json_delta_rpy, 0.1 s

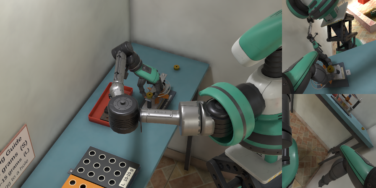R 262 -200 693, 0 0 -100, 71 71 0, 96, tips 15 -12 123, 21 106 124, 4 106 125, -12 107 122, -28 104 102. L 435 206 918, 0 0 -100, 66 75 0, 23, tips 15 -27 124, 24 -66 126, 6 -64 126, -9 -40 58, -22 -40 52. Base. Camera -554 938 2123, 59 -41 -70, -57 -82 0

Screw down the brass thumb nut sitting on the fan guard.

{"left": {"position": {"x": 0.0, "y": 0.1, "z": 0.4}, "rotation": {"roll": 0.4, "pitch": 0.2, "yaw": 11.3}, "grip": 0.27}}
